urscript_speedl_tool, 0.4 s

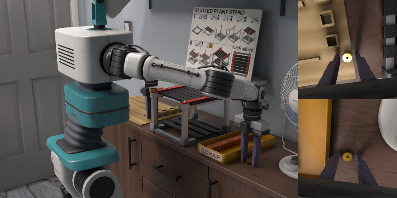R 363 628 1349, 0 100 0, 56 0 -83, 42. L 4 620 1843, 0 100 0, 57 0 -82, 42. Base. Camera 642, -1 27 96, 100 2 0

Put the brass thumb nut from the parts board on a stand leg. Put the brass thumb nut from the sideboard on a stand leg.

speedl(in_tool([0.000, 0.001, 0.001, 0.00, 0.00, 0.00]), a=5) # right
rq_move(255) # right
speedl(in_tool([0.000, 0.000, 0.000, 0.00, 0.00, 0.00]), a=5) # left
rq_move(255) # left
set_base([0.000, 0.000, 0.000])
